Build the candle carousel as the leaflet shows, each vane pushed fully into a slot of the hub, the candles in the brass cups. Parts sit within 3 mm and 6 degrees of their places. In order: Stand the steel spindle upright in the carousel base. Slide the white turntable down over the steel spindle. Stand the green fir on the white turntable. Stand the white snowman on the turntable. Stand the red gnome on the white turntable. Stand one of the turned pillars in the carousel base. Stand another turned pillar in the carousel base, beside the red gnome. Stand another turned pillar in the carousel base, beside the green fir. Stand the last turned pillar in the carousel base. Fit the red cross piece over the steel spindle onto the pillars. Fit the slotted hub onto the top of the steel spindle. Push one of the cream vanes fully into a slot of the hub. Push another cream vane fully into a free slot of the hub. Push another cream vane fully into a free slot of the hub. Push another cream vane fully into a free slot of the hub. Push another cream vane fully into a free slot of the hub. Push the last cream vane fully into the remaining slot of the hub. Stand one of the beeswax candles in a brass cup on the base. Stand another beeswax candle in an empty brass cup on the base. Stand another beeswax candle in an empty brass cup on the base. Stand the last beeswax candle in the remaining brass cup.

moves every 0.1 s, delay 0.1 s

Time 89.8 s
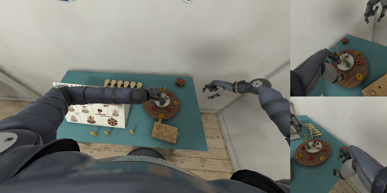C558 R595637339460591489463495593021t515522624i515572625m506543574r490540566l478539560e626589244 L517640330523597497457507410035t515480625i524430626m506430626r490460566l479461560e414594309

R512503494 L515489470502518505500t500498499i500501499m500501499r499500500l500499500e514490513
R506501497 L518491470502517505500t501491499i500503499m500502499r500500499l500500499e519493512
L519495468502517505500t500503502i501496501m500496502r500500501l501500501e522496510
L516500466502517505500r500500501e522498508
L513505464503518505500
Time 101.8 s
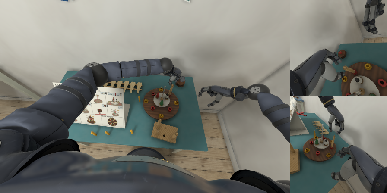C558 R586640330468594488450494587057t515512624i523584626m506585626r490540566l478539560e627588239 L544636365501600502425502434031t515476625i524431626m506431626r490460566l479461559e450579323

R451501481505487495500t500509500i500489500m500488500 L465466492503495496500
R451502481504487494500t500503500m500496500 L461466490503494496500e452489499
R451501481504487494500t500508499i500495499m500495499r500500499l501500499 L460466490502495496500e454487497
R451501481504487495500t500501500i500496500m500496500r500499500l501500500 L460466490502495496500e455486494
R452502481505487495500t500506499i500495499m500495499r500500499l500500499 L460466490503495496500
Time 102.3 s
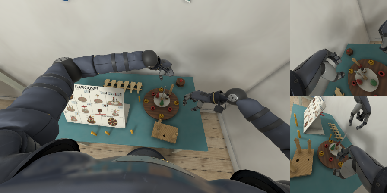C558 R560640319481598490430494571033t515524624i523572625m506572625r490540566l479539559e626591239 L525618360508599508432511428031t515476625i524431626m506431626r490460566l479461559e427573324

R452502481505487495500t501517495i499489497m500491497r500500497l500500498 L460466490503494496500
R452502481504487495500t500504499i500498499m500498499r500501500l500501500 L460466490502494496500
R452502481504487494500t500494501i501503501m500502501r500500501l500500501 L461466491502495496500
R454502481505488494500r500500502 L462467492502495496500
R460501484504490495500 L466472492502495497500
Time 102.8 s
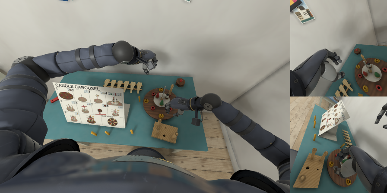C558 R535642309494600496414497551025t515528623i524568625m506568625r490540565l478539559e618600246 L504599355515598515441521422031t515476625i524431626m506431626r490460566l479461559e404566317

R467500487503492497500 L473477493502496498500
R478501490502494498500 L482484495501498498500e481489488
R488501494501496499500 L489490498500499499500
R494500498 L495495499500499500500
hold
